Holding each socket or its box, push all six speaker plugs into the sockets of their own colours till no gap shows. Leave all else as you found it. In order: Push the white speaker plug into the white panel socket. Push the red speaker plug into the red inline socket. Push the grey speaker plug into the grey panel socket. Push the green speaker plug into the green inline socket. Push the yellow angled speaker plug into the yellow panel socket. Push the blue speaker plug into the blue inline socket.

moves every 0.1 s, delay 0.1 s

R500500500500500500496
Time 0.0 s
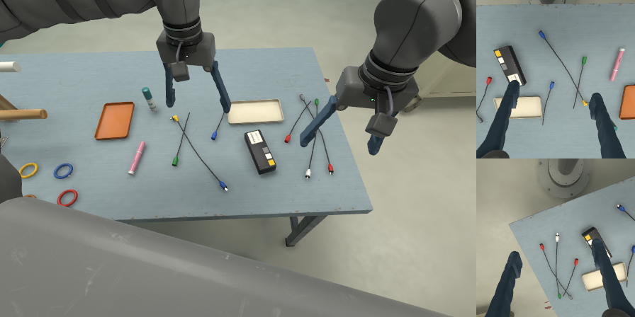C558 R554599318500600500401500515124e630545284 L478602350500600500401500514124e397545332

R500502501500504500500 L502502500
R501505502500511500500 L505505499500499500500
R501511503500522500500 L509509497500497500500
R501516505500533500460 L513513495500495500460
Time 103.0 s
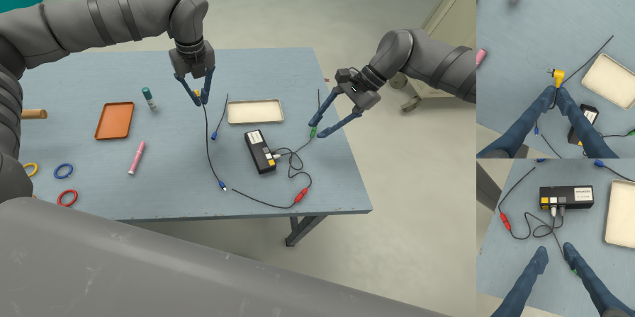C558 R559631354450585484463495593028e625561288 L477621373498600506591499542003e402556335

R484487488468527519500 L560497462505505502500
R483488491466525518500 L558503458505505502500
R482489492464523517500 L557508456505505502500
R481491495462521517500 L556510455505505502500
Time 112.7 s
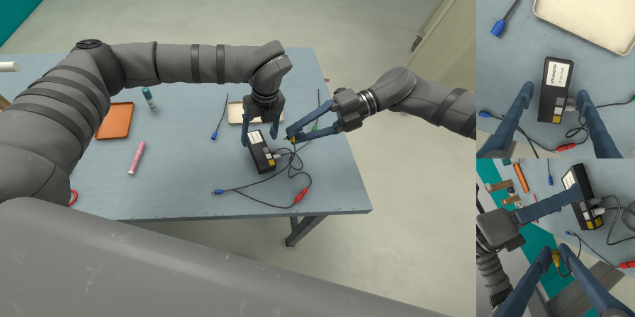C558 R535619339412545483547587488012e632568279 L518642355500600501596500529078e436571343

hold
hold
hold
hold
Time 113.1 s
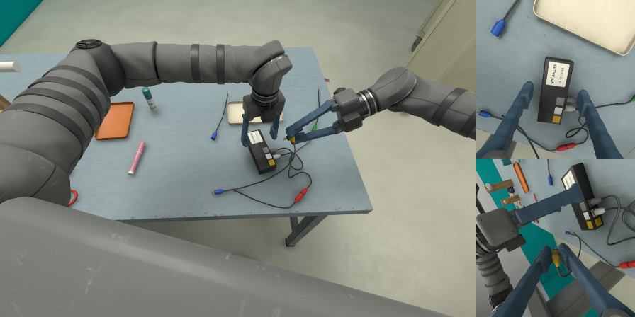C558 R535619339412545483547587488012e632568279 L518642355500600501596500529078e436571343

hold
hold
hold
hold
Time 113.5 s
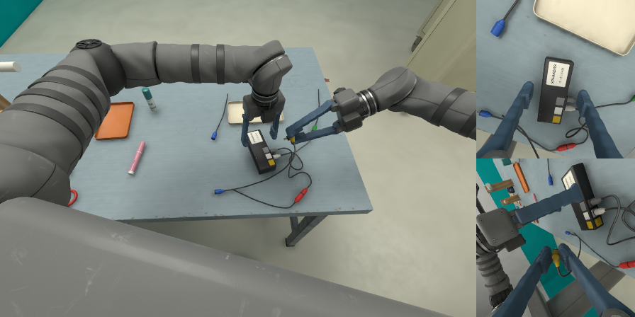C558 R535619339412545483547587488012e632568279 L518642355500600501596500529078e436571343

hold
hold
hold
L500508500500499500494
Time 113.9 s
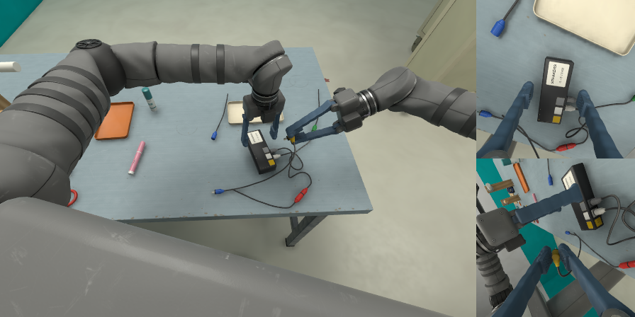C558 R535619339412545483547587488012e632568279 L518642355500600501596500529078e436571343

L499517500
L499526500
L499529500499500500500
L499525500
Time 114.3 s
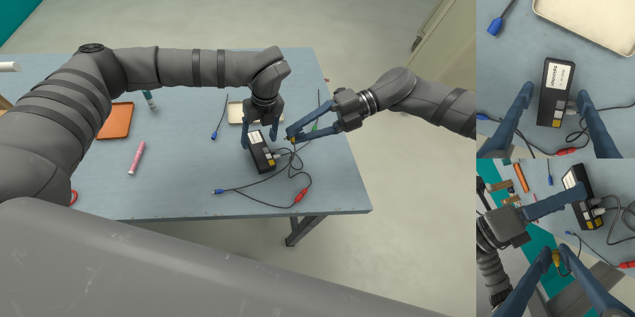C558 R535619339412545483547587488012e632568279 L518646355500600500595500530077e436574343

L500518500
L500510500
hold
hold
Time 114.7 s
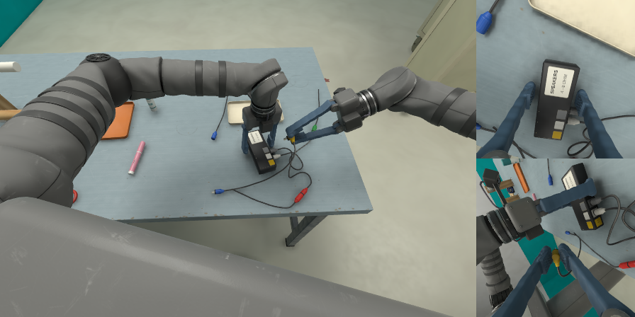C558 R535619339412545483547587488012e632568279 L518653354500600499595500530072e436578342

hold
L499500500501500500460
L499500500500500500460
L500500500500500500460
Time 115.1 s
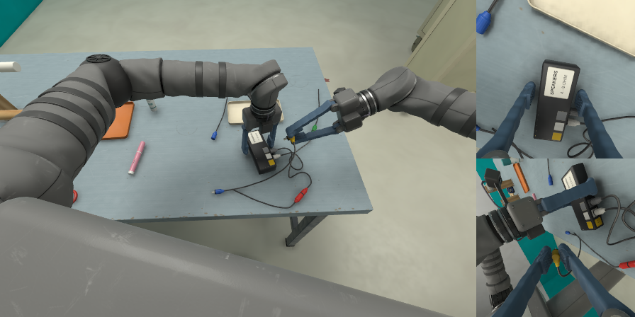C558 R535619339412545483547587488012e632568279 L518653355500600500595500530072e436578342

hold
L500500500500500500460
L500500500500500500460
L500500500500500500490
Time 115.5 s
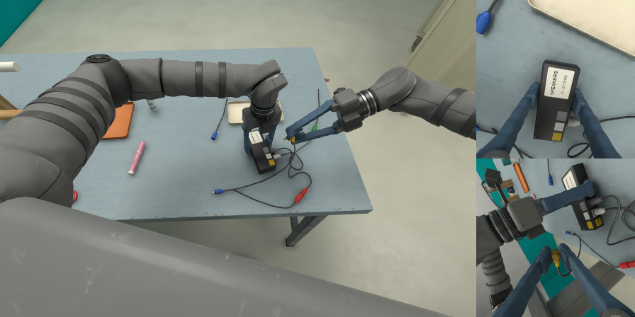C558 R535619339412545483547587488012e632568279 L518653355500600500595500530055e436578342

L500500500500500500490
L500500500500500500490
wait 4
L500491500
L500481500
L499466502499501496500
R500501501 L497457503496502491500
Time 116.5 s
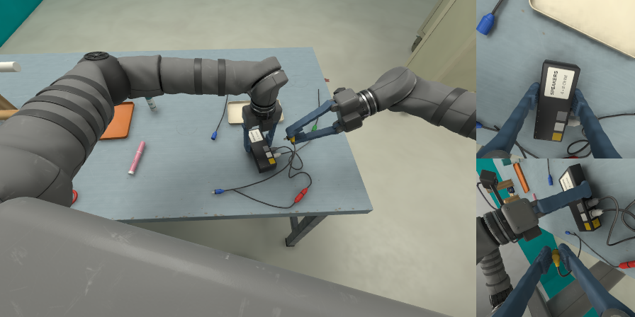C558 R535619339412545483547587488012e632568279 L518649355501600500595499530055e435575342

R502503509498498503500 L493461506492504483500
R503507517496497506500 L491469509490505476500
R496512521494496509500 L491480512489506472500
R487515518494496509500 L494485513490505472500
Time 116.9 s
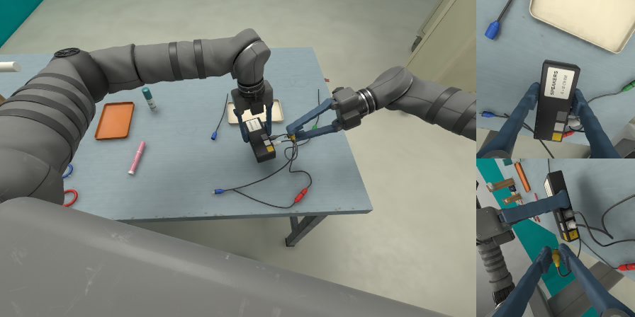C558 R537619339411541479544589487012e632568280 L517637353518598492595484528055e427573337

R484514510496497506500 L499489511493503479500
R486510504 L503492508
R492505501 L505495504
hold
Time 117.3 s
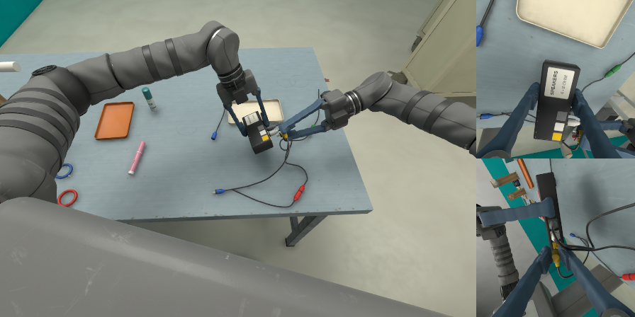C558 R532624345409534475539591484012e622576288 L516635360538591483591466525055e415580336

R498501500
hold
L500500500
hold
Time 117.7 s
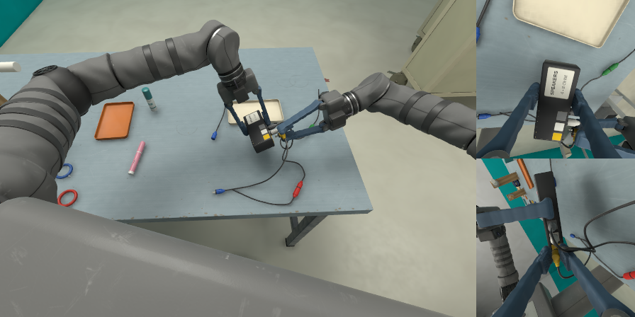C558 R531625345409534476539591484012e621576288 L516635360539591483591466525055e415580337

hold
hold
hold
hold
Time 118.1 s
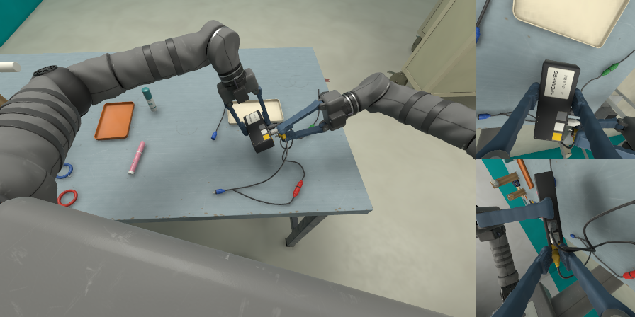C558 R531625345409534476539591484012e621576288 L516635360539591483591466525055e415580337

hold
hold
hold
hold
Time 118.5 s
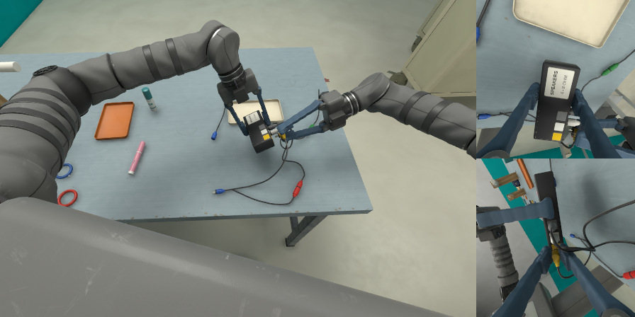C558 R531625345409534476539591484012e621576288 L516635360539591483591466525055e415580337

hold
hold
hold
hold
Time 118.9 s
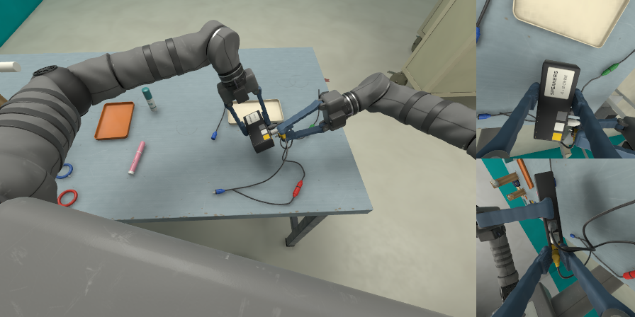C558 R531625345409534476539591484012e621576288 L516635360539591483591466525055e415580337

hold
hold
R499501499
R498502499
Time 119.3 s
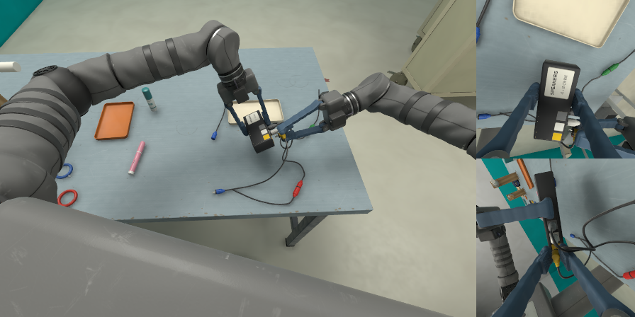C558 R531625345409534476539591484012e621576288 L516635360539591483591466525055e415580337

R497502498
R496502498499499500500
hold
hold
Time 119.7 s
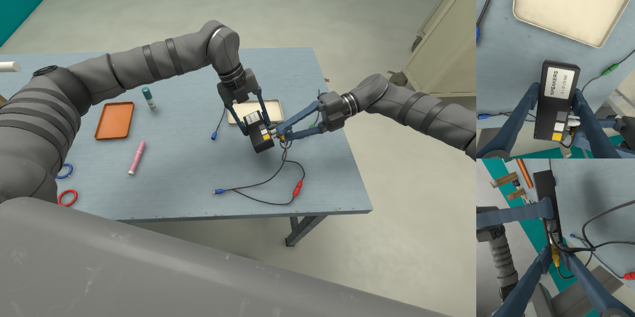C558 R530625345409534475539591483012e621577288 L516635360539591483591466525055e415580337

hold
hold
hold
R499501500
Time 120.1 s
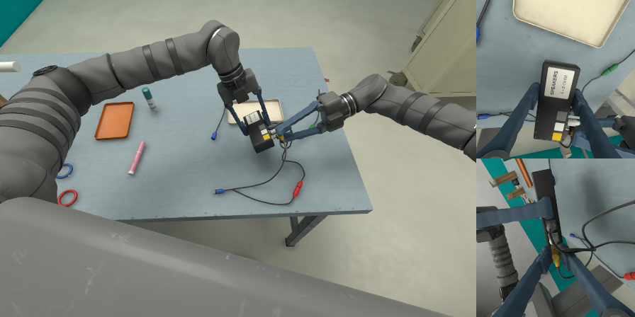C558 R530625345410534474539591483012e621577289 L516635360539591483591466525055e415580337

R497501499
R496502499
R495502498
R495502499
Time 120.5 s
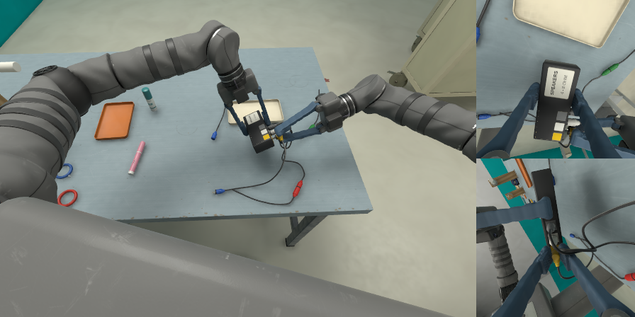C558 R529626345410534474539591483012e620577289 L516635360539591483591466525055e415580337

hold
R496501499
hold
hold
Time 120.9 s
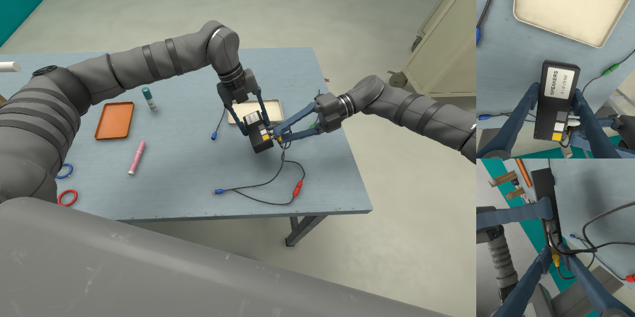C558 R528626344410534475539591483012e620577289 L516635360539591483591466524055e415580337

hold
hold
hold
R497501499
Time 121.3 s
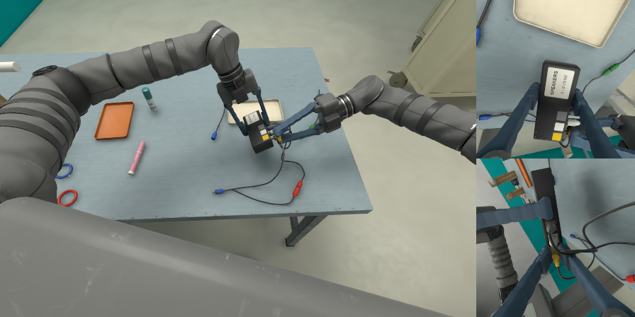C558 R528626344410534475539591483012e620577289 L516635360539591483591466524055e415580336

R495502499 L501499500499497500500
R494502498 L501499500498496500500
R493502498501500500500
R492502497e499499501 L503498500498495500500
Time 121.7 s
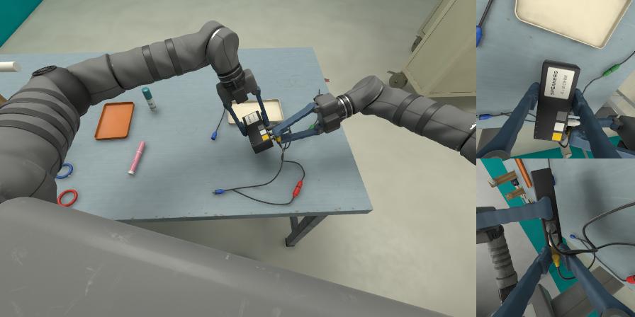C558 R528626344410534475539591483012e620577289 L516635360539591483591466525055e415580336

R491503497e498500501 L503498500498495500500
R490503497e497501502 L504497500498494500500
R489503496e497502502 L504497501498494500500
R491503497
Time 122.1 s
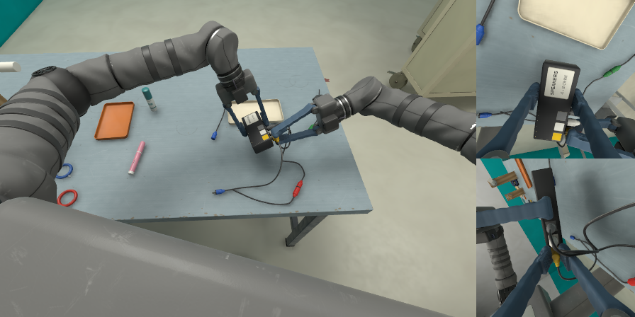C558 R527627344410535475539591484012e620577289 L515635360538591483590467528055e414580336

hold
hold
hold
hold
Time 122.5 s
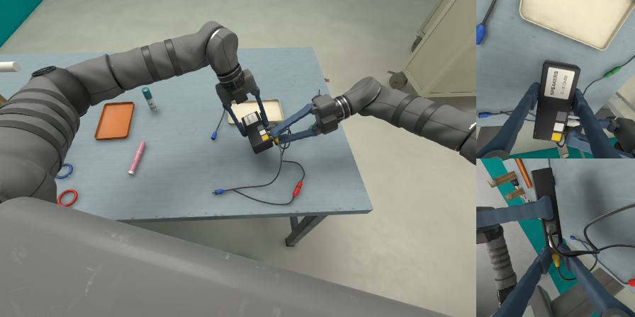C558 R526627344410535475539591484012e620577289 L515636360538591483590467528055e414580336

hold
hold
R496501498 L503498500499498499500
R499500500 L501499500500500499500
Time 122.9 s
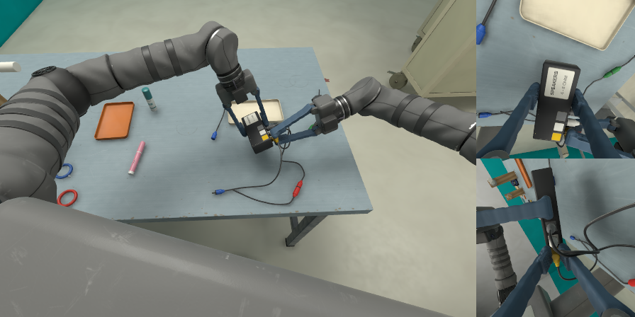C558 R526627344410535475539591484012e620577289 L515636360538591483590467528055e414580336

R501500500 L500499500
hold
R502499501
R502499501
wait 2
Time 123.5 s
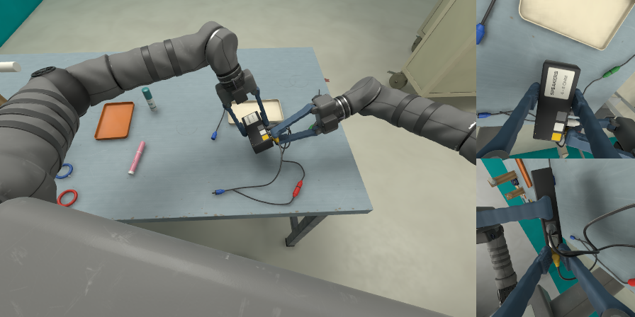C558 R527627344410534475539591484012e620577289 L515635360539591483590467528055e414580336

R499501500
R497502499500501500510
R498501499500501500507
R500500499
R506497500
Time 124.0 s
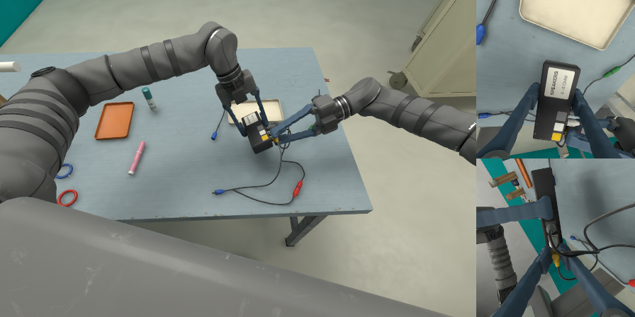C558 R526627344409534475539591484013e620577289 L515636360539591483590467528055e414580336

R514494501 L500500500
R526489501
R535485499500500499500
R535485494499501494500
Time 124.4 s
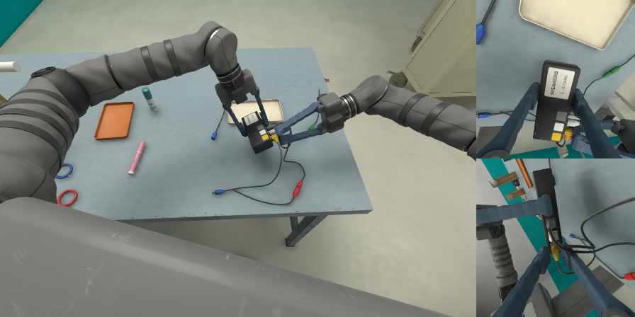C558 R531625344409534476539591484019e622576288 L515635360539590483590467528055e414580336

R530487487498502487509 L500500499500500501500
R527489479497505477500 L501501498501500503500
R527490472496507468500 L502503497502500506500
R525493469495510463500 L503505495504499511500
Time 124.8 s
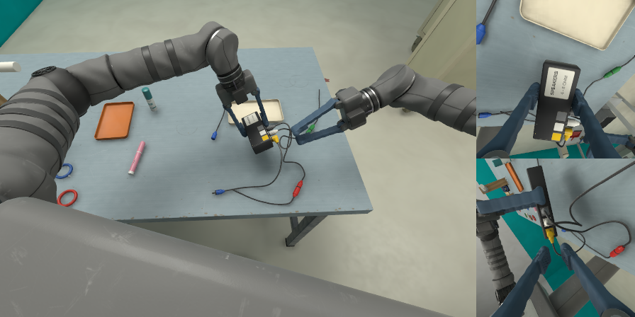C558 R541621340415548478552583480019e629568283 L515636359538591483590468528055e414580336

R520497469495512461500e515436484 L503507493505499515500
R515503471495515461500e505438492 L504508492506498517500
R511506473496517461500 L504509491507498518500
R508509474498519462500 L504511491508498518500
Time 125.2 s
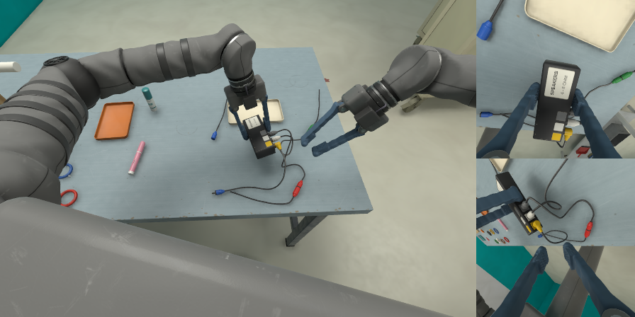C558 R547620330440578484578553467028e636549276 L516638357523597489594481528055e420577339

R505510475500520463500 L504513492508498518500
R504510475502521463500 L503517493506498515500
R504510476503521465500 L502521495505498512500
R504508479504519469500 L501522497
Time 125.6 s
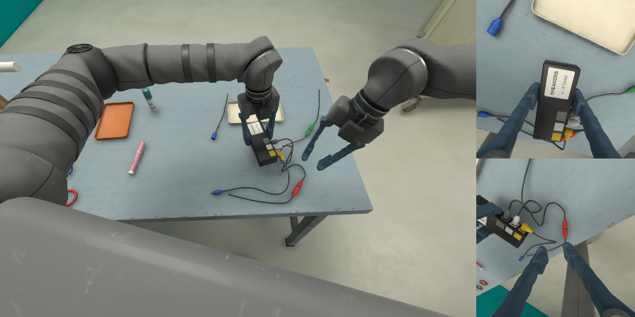C558 R551622319474596493584520450028e632530277 L519641352505600497595496530055e432572338

R503506484504516476500 L501519498
R502503490504510485500 L500513499
hold
R501501498501502497500
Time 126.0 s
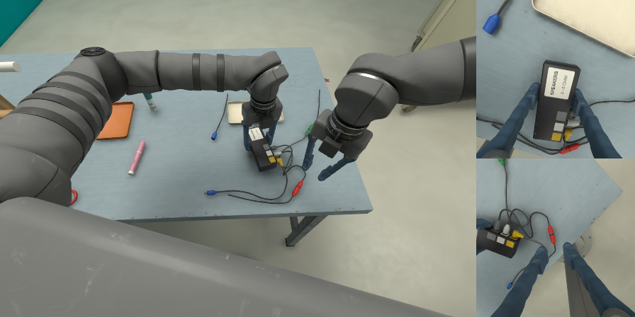C558 R550626317498600500577502436028e619520287 L518649354501600499595500530055e435575343

hold
hold
hold
hold
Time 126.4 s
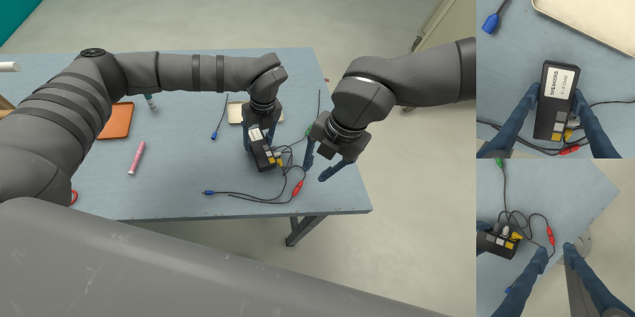C558 R550626316500600501576501435028e617519288 L518649354501600499595500530055e435575343

hold
hold
hold
hold
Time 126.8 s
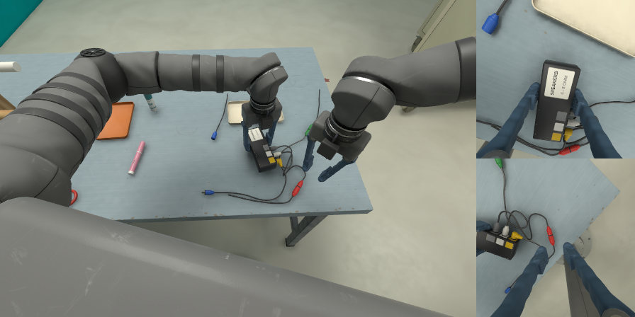C558 R550626316500600501576501435028e617519288 L518649354501600499595500530055e435575343

hold
hold
hold
hold
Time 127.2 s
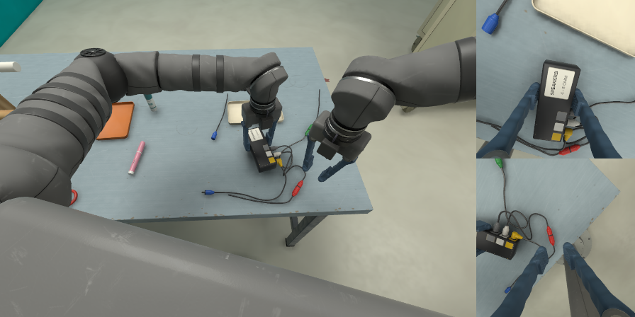C558 R550626316500600501576501435028e617519288 L518649354501600499595500530055e435575343

hold
hold
hold
hold
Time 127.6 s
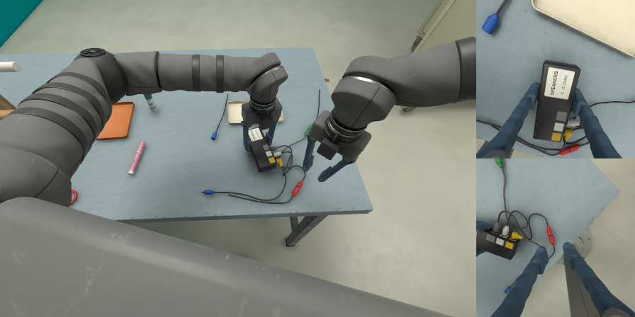C558 R550626316500600501576501435028e617519288 L518649354501600499595500530055e435575343

hold
hold
L501502500
L501505500
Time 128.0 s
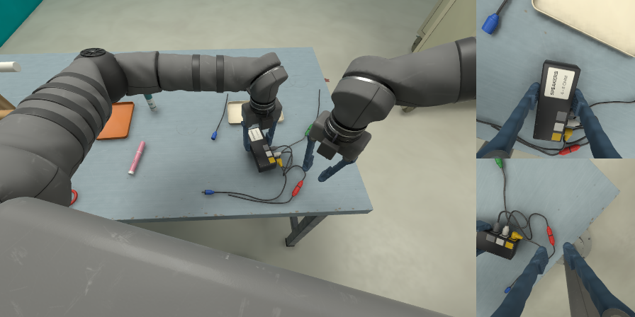C558 R550626316500600501576501435028e617519288 L518649354501600499595500530055e435575343

L500507500
L500508500
L500508500
L500508500
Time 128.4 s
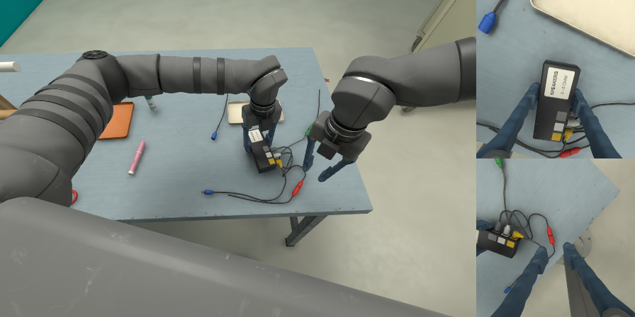C558 R550626316500600501576501435028e617519288 L518651354501600499595500530055e435576342

L500507499
L500507499
L500506500
hold
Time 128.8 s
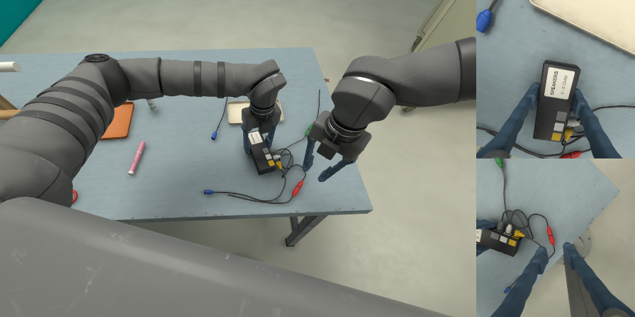C558 R550626316500600501576501435028e617519288 L518653354501600499595499530055e436577342

hold
hold
hold
hold
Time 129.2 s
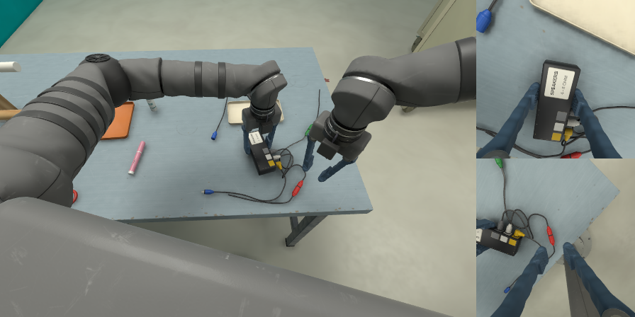C558 R550626316500600501576501435028e617519288 L518653354501600500595500530055e436577342

L499502499500501500523
L499501499
hold
hold
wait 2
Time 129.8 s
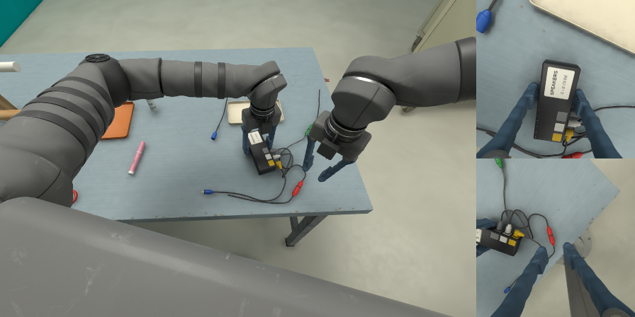C558 R550626316500600501576501435028e617519288 L518654354500600499596500529073e436578342

L500499500
hold
hold
hold
R489503500499504500500 L500492500
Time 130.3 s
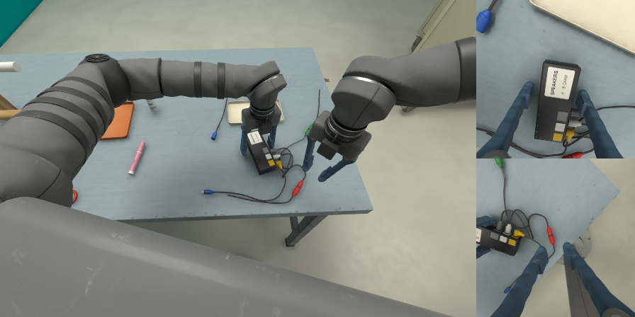C558 R550626316500600501576501435028e617519287 L518653354501600500596500529078e436577342

R476507499499509500500 L499483500
R457512499499516500500 L496472502500502500500
R444516499500521500500 L490466505500505500460
R434518499500524500500e445518540 L479470510500510500460
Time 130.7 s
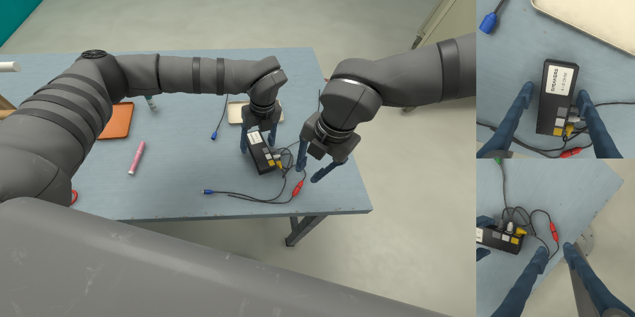C558 R544627316500600500571500429028e613521292 L517649354501600500596500529078e435575343

R430520498500526500500e440520538 L467479515500515500460
R429520498500526500500 L459491518500519501460
R429520498500527501500 L455499520500521501482
R429520498500527501500 L455504520500522501500
